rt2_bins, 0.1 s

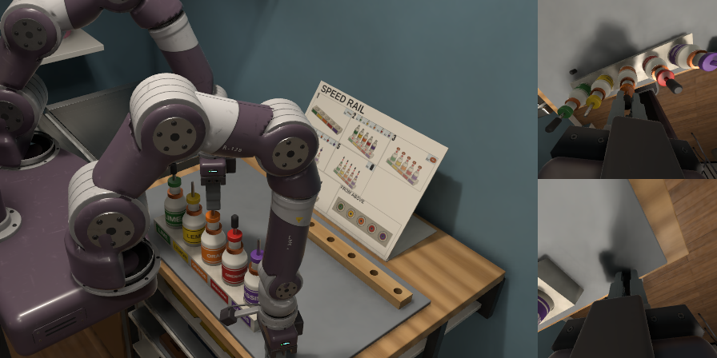R 300 -289 878, 0 0 -100, -38 -93 0, 14. L 359 -2 1057, 0 0 -100, -53 -85 0, 14. Base. Camera -188 -831 1806, 53 63 -57, 78 -62 4

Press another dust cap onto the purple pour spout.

0 128 128 128 128 128 128 255 128 128 127 128 128 128 255 128 128 128
